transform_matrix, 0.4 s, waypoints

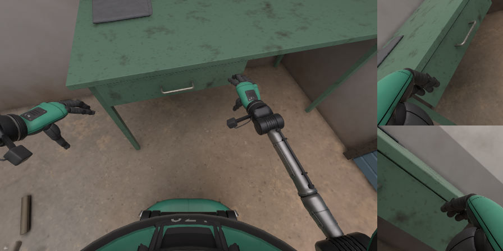R 571 -179 740, 59 13 -80, 78 16 60, 96, tips 15 -13 123, 21 107 124, 4 107 125, -12 107 121, -28 104 102. L 372 328 823, 15 -8 -99, -89 41 -17, 96, tips 15 12 123, 21 -106 124, 4 -106 125, -13 -107 121, -28 -105 102. Base. Head 0 52. Camera 138 0 1253, 49 0 -87, 0 -100 0
right matrix: -0.207 0.784 0.585 0.571 0.978 0.164 0.126 -0.179 0.003 0.599 -0.801 0.740; gripper: 0.096; thumb: 0.015 -0.013 0.123; index: 0.021 0.107 0.124; middle: 0.004 0.107 0.125; ring: -0.012 0.107 0.121; little: -0.028 0.104 0.102
left matrix: -0.420 -0.895 0.152 0.372 -0.907 0.412 -0.082 0.328 0.010 -0.172 -0.985 0.823; gripper: 0.096; thumb: 0.015 0.012 0.123; index: 0.021 -0.106 0.124; middle: 0.004 -0.106 0.125; ring: -0.013 -0.107 0.121; little: -0.028 -0.105 0.102
base: 0.000 0.000 0.000
head: -0.001 0.906

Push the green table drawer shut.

right matrix: -0.190 0.836 0.515 0.526 0.982 0.159 0.103 -0.200 0.004 0.526 -0.851 0.772; thumb: 0.015 -0.012 0.123; index: 0.021 0.106 0.124; little: -0.029 0.104 0.102
left matrix: -0.420 -0.895 0.152 0.372 -0.907 0.412 -0.081 0.328 0.010 -0.172 -0.985 0.823; thumb: 0.015 0.012 0.124; index: 0.021 -0.105 0.124
head: -0.001 0.904
